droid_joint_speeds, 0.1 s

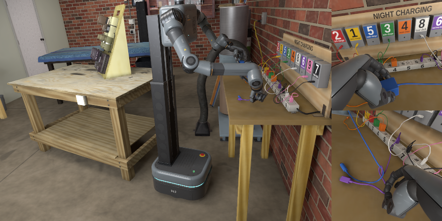R joints 25 25 -24 72 68 -68 -34, 554 -148 884, -30 16 -94, 60 80 -6, 0, tips 18 45 108, 25 57 109, 6 45 64, -14 43 56. L joints -23 85 -31 136 -15 -40 130, 419 250 1041, 26 -42 -87, -89 -46 -5, 25, tips 16 -25 123, 25 -67 125, 6 -67 124, -14 -43 56. Torso joints 838. Base. Camera 655 -1567 1438, -40 83 -39, 91 41 -8

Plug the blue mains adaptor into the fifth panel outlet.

[-0.01, 0.01, 0.00, 0.01, 0.00, 0.00, 0.00, 1.00, 0.000, 0.000, 0.000, 0.000, 0.000, 0.000, 0.000, 0.000, 0.000, 0.000, 0.000, 0.000, -1.39, 0.27, 1.25, -0.09, -0.38, 0.40, 0.63, 0.89, 0.000, 0.000, 0.000, 0.000, 0.000, 0.000, 0.000, 0.000, 0.000, 0.000, 0.000, 0.000, -0.001, 0.000, 0.000, 0.00]
